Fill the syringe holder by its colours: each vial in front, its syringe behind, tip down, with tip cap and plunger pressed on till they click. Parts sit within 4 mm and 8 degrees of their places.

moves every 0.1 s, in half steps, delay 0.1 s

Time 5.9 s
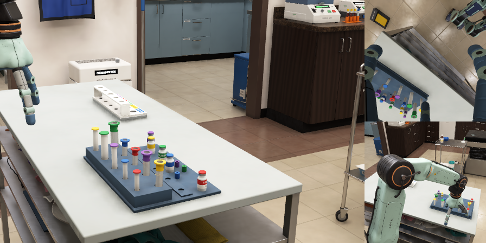C517 R414569505499600500433500574142t500418647i571541647m429541647e337468512

hold
R500494500
R501482502e502482499
R501474502e503468498
R504482502e503470498
R500502500
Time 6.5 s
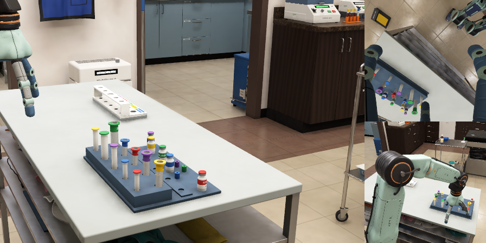C517 R414564505500600500433500574142t500418647i571541647m429541647e337464511

hold
hold
hold
hold
R521508515500504500500t500509500i492495500m508495500
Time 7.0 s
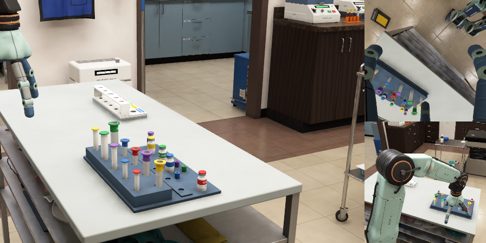C517 R414565505499600500433500574142t500418647i571541647m429541647e337463511

R537516527500506500500t500512500i490494500m510494500
R555524541500510500500t500511500i491495500m509495500
R570530551500512500500t500508499i491495499m509495499
R576534556500514500500t500506500i491495500m509495500
R576534556502514499500t500505500i491495500m509495500
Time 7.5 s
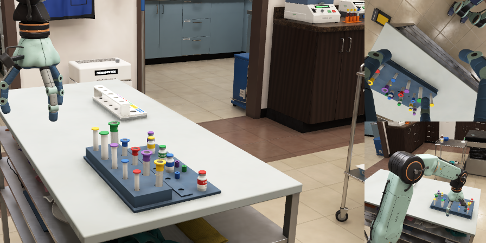C517 R427571515499600499439500579116t500433647i557533647m443533647e349468513

R577534558500514497500t500506500i490494500m510494500
R576534556500514497500t500507500i490494500m510494500
R577534558502514499500t500508500i490494500m510494500
R579534556502514499500t500508500i490494500m510494500
R577534558502514499500t500508500i490494500m510494500
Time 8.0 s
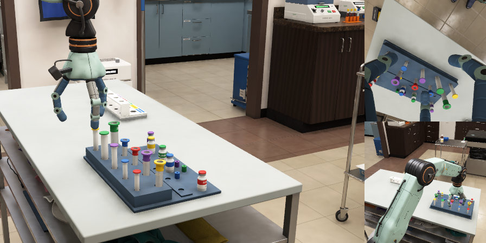C517 R449580531499600499450500587086t500444647i542524647m458524647e368483519

R576534556500514497500t500508500i489494500m511494500
R575532554500512497500t500509500i489494500m511494500
R568530549502512499500t500512500i489494500m511494500
R554524540502510499500t500512500i489494500m511494500
R537516527500506497500t500512500i495497500m505497500
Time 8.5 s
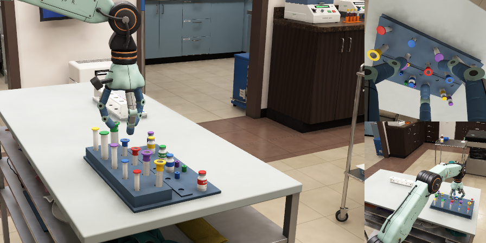C517 R469589545499600499462500592051t500459647i526515647m474515647e385507527

R519508513t500513500i495497500m505497500
Rt500512500
Rt500509497i485492494m515492494
Rt500504500i499500500m501500500
B501500499
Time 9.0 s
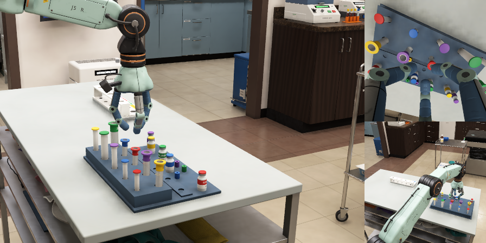C517 R472590547500600500463500593021t500477645i514508645m486508645e389516528

Ri506503502m494503502 B508500494
B521501485
B536501474
B548500465
B555500460
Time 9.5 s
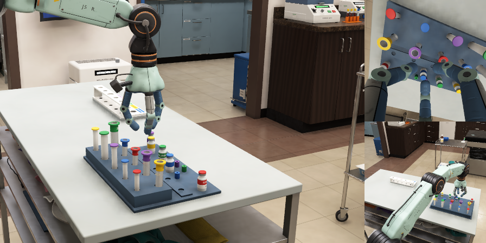C517 R482590545500600500469500595029t500477647i519511647m481511647e396515530

B558500457
B556500458
B552500461
B542500469
B529500478
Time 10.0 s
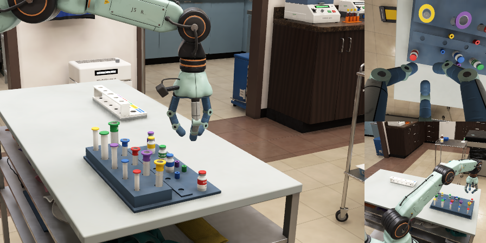C517 R510591538500600499484500599029t500477647i520511647m480511647e421515536

B514500489
hold
hold
hold
hold
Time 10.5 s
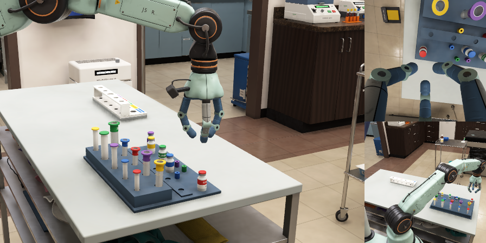C517 R514590535500600500486500599029t500477647i520511647m480511647e428516536

hold
hold
hold
R500516497
R501536494
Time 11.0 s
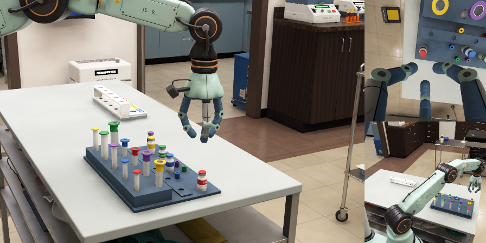C517 R514591535500600500486500599029t500477647i520511647m480511647e428516536

R500556493500502500500
R500564493
R499558496
R502540499
R500520500
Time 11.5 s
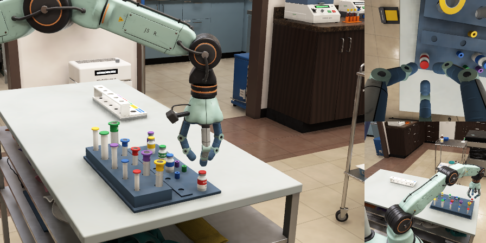C517 R514605534500600500487500599029t500477647i520511647m480511647e430520536

hold
hold
hold
R502514499
R503528498
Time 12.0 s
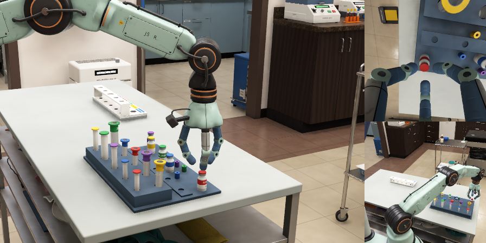C517 R514607534500600500487500599029t500477647i520511647m480511647e430521536

R503530498
R502524499t500506500i496498500m504498500
R500516500
R500508500t500506500i496497500m504497500
Rt500506500i496497500m504497500
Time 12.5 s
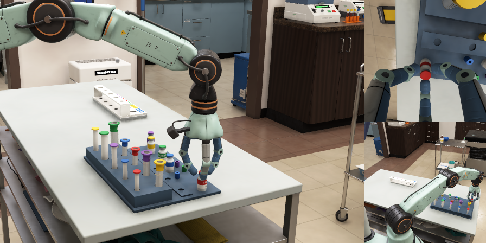C517 R515614533500600500487500599021t500482647i517510647m483510647e432525536

Rt500506500i496497500m504497500
Rt500504500i495498500m505497500
Rt500504498i496498498m505498498
Rt500508495i490494494m511494494
Rt500513492i484491489m516491489
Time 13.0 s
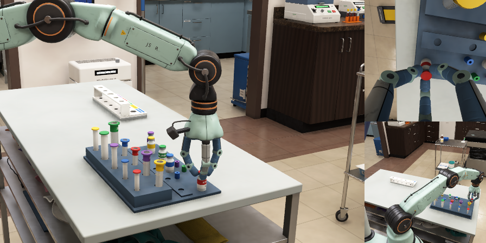C517 R515614533500600500487500599014t500487647i514508647m486508647e432526535

Ri483491489m517490489
Ri484491490m516491490
R500498503t500511494i484492491
R497482512
R491466529
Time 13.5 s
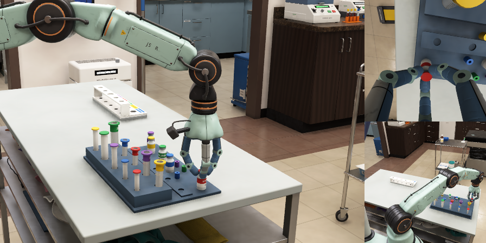C517 R514613534500600500487500599012t500488646i513507646m487507646e432526536

R481466559
R472476587
R470484604501502502500
R470488604501506502500
R469490602500506500500
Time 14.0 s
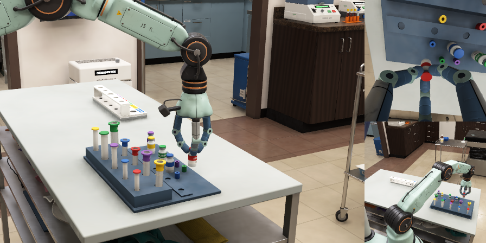C517 R508606554500600500489500599012t500488646i513507646m487507646e428515545

R468488605500506500500
R468490605501506502500
R468492605503506500500
R470494604
R468492605500504500500
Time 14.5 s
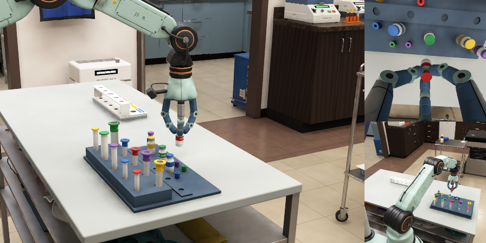C517 R500604583500600500494500600012t500488646i513507646m487507646e422510559

R468492605500506500500
R468492605
R468494605501504502500
R469494602501504502500
R470494601500504500500
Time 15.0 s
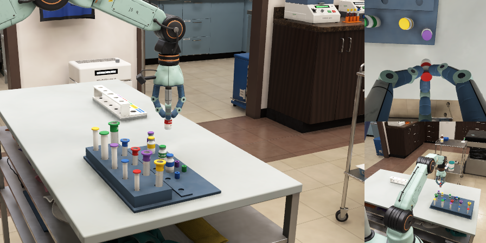C517 R491602612500600499499501600012t500488646i513507646m487507646e418512573

R470492604500504500500
R469494602503504500500t500511495m517492490
R471494596503504500500
R476496575
R482498553500502500500
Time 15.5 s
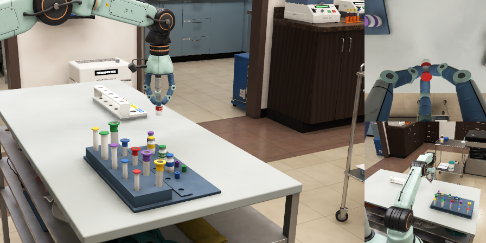C517 R483600640500600500502500600012t500488646i513507646m487507646e414523587

R493498525
hold
hold
hold
R500500500
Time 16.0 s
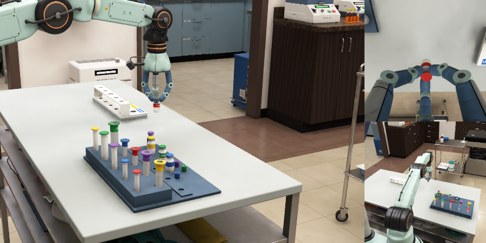C517 R481599645500600500503500600012t500488646i513507646m487507646e413529591

B500502500
B500505500
B500509500
B500513500
B499516500
Ri483493491 B499519501
